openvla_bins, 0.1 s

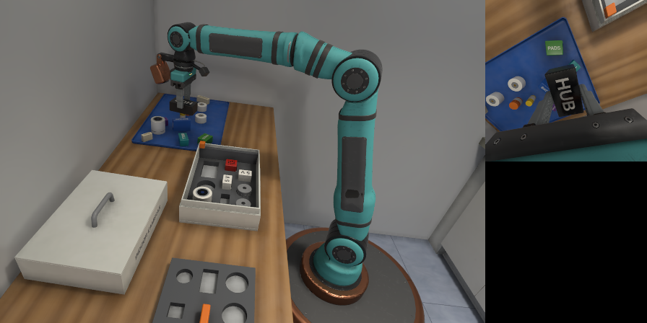R -214 -217 1102, -12 82 56, -26 51 -82, 49. Base. Camera 1442, 12 -82 -55

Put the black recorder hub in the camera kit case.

132 131 123 130 116 120 101 128 128 128
